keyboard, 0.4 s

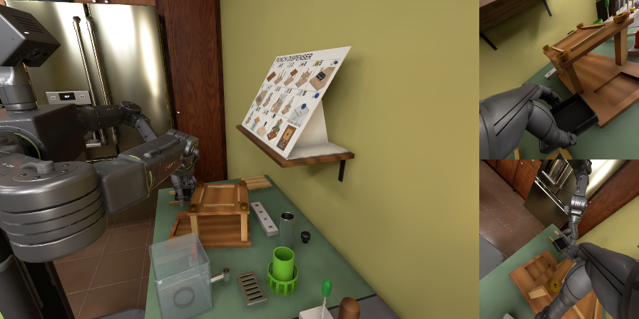R -182 339 609, 0 100 0, -29 0 96, 81, tips 13 -18 99, 17 95 102, 3 98 101, -11 98 98, -24 95 80. L -237 462 863, 2 97 -22, -100 3 4, 55, tips 14 -5 105, 20 -73 106, 5 -72 105, -9 -36 47, -18 -36 43. Base. Camera 549, -1 36 93, 100 2 0

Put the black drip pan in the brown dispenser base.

L> d11 f17 s80 k1 q1 j2 x15
